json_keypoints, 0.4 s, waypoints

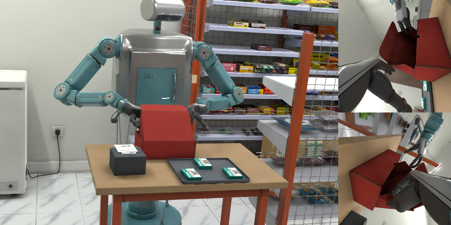R 462 -132 915, 95 -2 -32, 5 100 6, 0, tips 15 30 124, 19 44 123, 4 46 124. L 451 131 927, 90 4 -43, -32 73 -61, 96, tips 15 12 123, 21 -102 125, 4 -102 126. Base. Camera 2354 -548 1462, -93 26 -24, 25 96 7
{"right": {"points": [349.0, -128.6, 954.4, 462.0, -141.6, 914.9, 462.9, -121.6, 916.0], "thumb": [15.2, 30.4, 123.9], "index": [19.2, 43.9, 123.1], "middle": [3.8, 45.6, 123.8]}, "left": {"points": [342.3, 126.1, 978.9, 431.9, 173.2, 892.2, 469.2, 88.8, 962.6], "thumb": [14.7, 11.7, 123.1], "index": [20.7, -102.3, 125.4], "middle": [3.7, -102.1, 125.6]}, "base": [0.0, 0.0, 0.000]}

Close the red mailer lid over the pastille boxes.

{"right": {"points": [349.6, -128.6, 954.1, 462.5, -141.6, 914.3, 463.4, -121.7, 915.5], "thumb": [18.2, 41.9, 120.9], "index": [19.6, 37.4, 120.2], "middle": [4.3, 43.0, 122.8]}, "left": {"points": [456.9, 136.5, 1046.1, 494.0, 145.7, 918.4, 569.2, 92.8, 989.2], "thumb": [14.8, 8.7, 124.0], "index": [20.6, -101.6, 125.6], "middle": [3.7, -101.7, 125.4]}, "base": [0.1, -0.1, 0.000]}
